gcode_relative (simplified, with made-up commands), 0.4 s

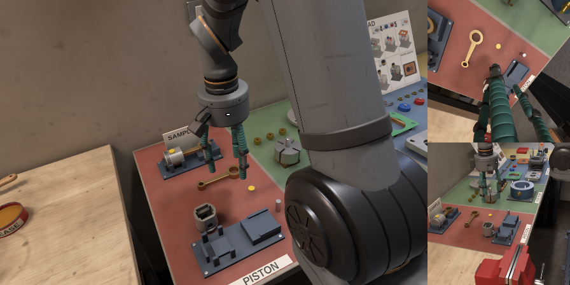R 536 -43 159, -1 -1 -100, -29 -96 1, 72. Camera 115 137 578, 75 -26 -61, -40 -91 -11

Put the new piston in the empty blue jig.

G91 G1 X-12.6 Y68.0 Z-58.8 A0.1 B0.2 C-7.9 S71.7
